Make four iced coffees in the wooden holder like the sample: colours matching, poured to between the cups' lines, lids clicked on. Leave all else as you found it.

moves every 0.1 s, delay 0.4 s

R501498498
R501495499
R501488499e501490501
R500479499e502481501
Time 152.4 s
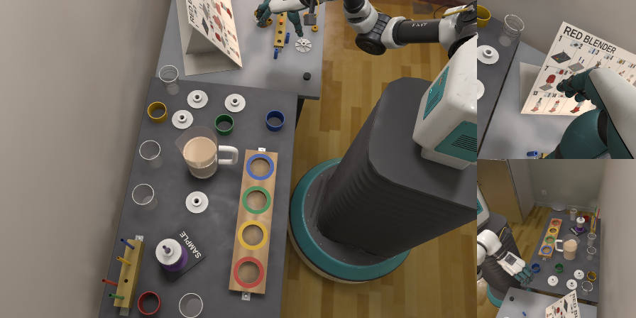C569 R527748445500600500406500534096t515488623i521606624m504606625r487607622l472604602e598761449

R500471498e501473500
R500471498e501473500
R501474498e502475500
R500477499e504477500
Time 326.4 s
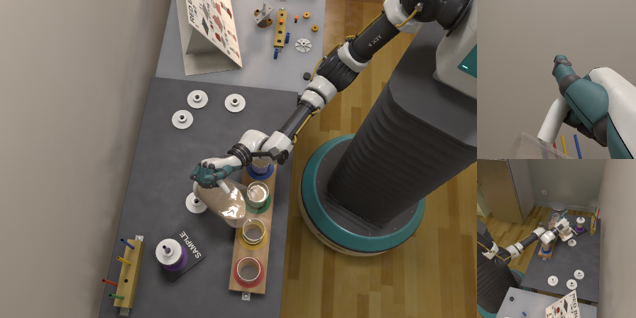C569 R478759323465514407433427514000t554600578i522541557m505543552r488542549l471548562e569759418

R504497496506500504500
R504497496505500504500
R503497497504500503500
R503496498503500502500
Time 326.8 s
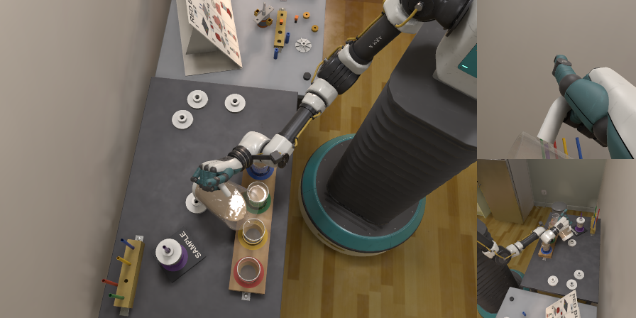C569 R479759322464516408437423511000t554600578i522541557m505543552r488542549l471548562e570759416

R503496499503500502500
R503497499
R502497499502500501500
R502496499502500501500
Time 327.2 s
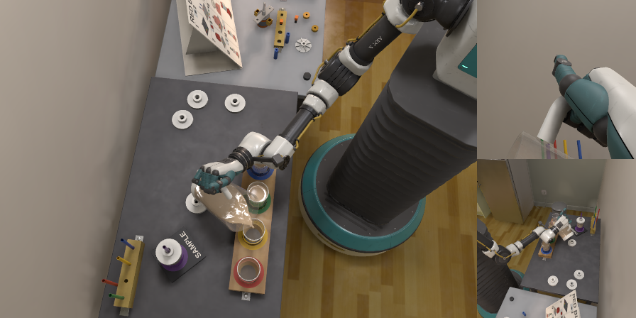C569 R480759320464519409441420507000t554600578i522541557m505543552r488542549l471548562e570760415

Rl500500499
R502496500502500501500
R502497500
R502496500502500501500
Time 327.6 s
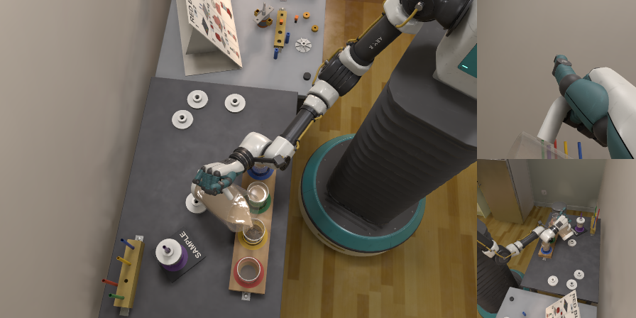C569 R480758320463519409443418506000t554600578i522541557m505543552r488542549l471548562e570760415

hold
R502497500l500500499
R502497499502500500500
hold
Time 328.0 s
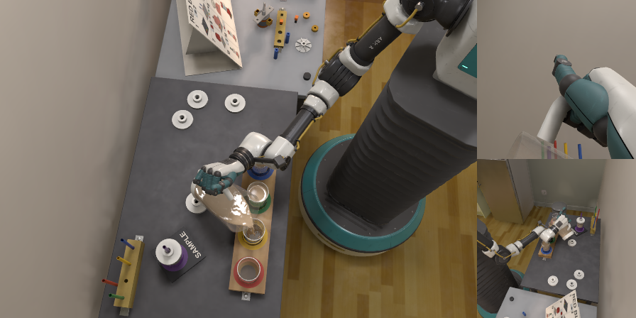C569 R481758320463519409444417506000t554600578i522541557m505543552r488542549l471547562e570760415

R502497500502500501500l500500498
R502497500
hold
R502497500502500500500
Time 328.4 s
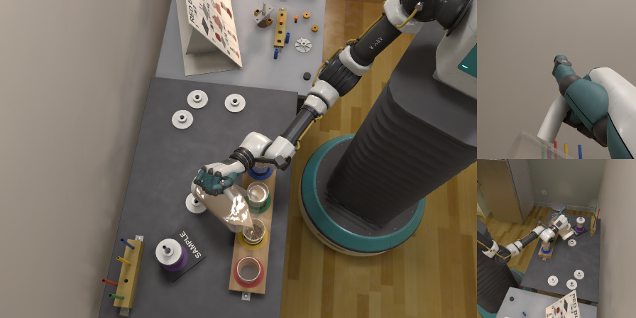C569 R481758319463520409444417505000t554600578i522541558m506543552r488542549l471547562e570760415

R502496500r500501498
R502496500503500501500
hold
hold
